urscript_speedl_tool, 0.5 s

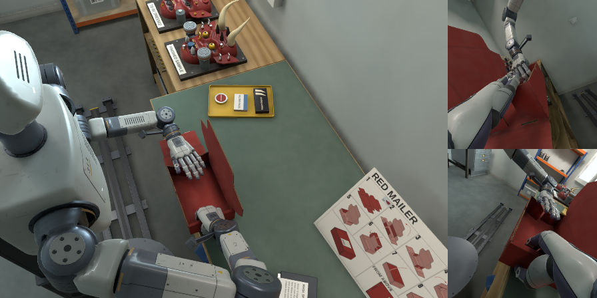R -70 1156 424, -18 98 1, -33 -7 94, 13, tips 16 38 122, 21 65 124, 4 67 124, -12 68 121, -27 68 109. L -146 1171 632, 18 80 -57, -50 57 65, 28, tips 50 -106 74, 27 -144 96, 4 -153 102, -17 -145 98, -40 -122 87. Camera 1181, 0 84 54, 100 0 0

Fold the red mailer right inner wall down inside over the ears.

speedl(in_tool([0.000, 0.000, 0.000, 0.00, 0.00, 0.00]), a=5) # right
rq_move(255) # right
set_thumb([-0.001, 0.005, -0.001]) # right
set_index([0.000, -0.005, -0.002]) # right
set_middle([0.001, -0.007, -0.002]) # right
set_ring([0.000, -0.009, -0.001]) # right
set_little([-0.001, -0.008, 0.000]) # right
speedl(in_tool([0.000, 0.000, 0.000, 0.00, 0.00, 0.00]), a=5) # left
rq_move(179) # left
set_thumb([0.002, 0.001, 0.000]) # left
set_index([0.000, 0.000, 0.000]) # left
set_middle([0.000, 0.000, 0.000]) # left
set_ring([0.000, 0.000, 0.000]) # left
set_little([0.000, -0.005, -0.006]) # left
